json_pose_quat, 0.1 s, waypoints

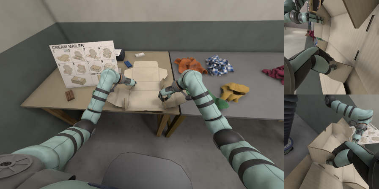R 494 -47 64, -1 0 -100, -4 100 0, 0, tips 12 34 104, 17 42 104, 4 45 106. L 596 175 59, 56 4 -82, -5 100 2, 0, tips 11 -34 103, 17 -43 105, 2 -44 107. Base. Head 10 44. Camera 155 15 552, 59 12 -80, 17 -98 -3
{"right": {"position": [0.494, -0.047, 0.064], "rotation": [0.005, 0.019, -1.000, 0.001], "gripper": 0.000, "thumb": [0.012, 0.034, 0.104], "index": [0.017, 0.042, 0.104], "middle": [0.004, 0.045, 0.106]}, "left": {"position": [0.596, 0.175, 0.059], "rotation": [0.296, -0.022, 0.955, 0.017], "gripper": 0.000, "thumb": [0.011, -0.034, 0.103], "index": [0.017, -0.043, 0.105], "middle": [0.002, -0.044, 0.107]}, "base": [0.000, 0.000, 0.000], "head": [0.174, 0.767]}

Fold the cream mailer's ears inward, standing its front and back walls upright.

{"right": {"position": [0.487, -0.050, 0.062], "rotation": [-0.007, -0.002, -1.000, -0.001], "thumb": [0.021, 0.066, 0.086], "index": [0.016, 0.026, 0.095], "middle": [0.004, 0.029, 0.096]}, "left": {"position": [0.607, 0.170, 0.062], "rotation": [0.283, 0.002, 0.959, -0.001], "gripper": 0.001, "thumb": [0.017, -0.062, 0.088], "index": [0.016, -0.024, 0.094], "middle": [0.005, -0.031, 0.099]}, "head": [0.165, 0.769]}
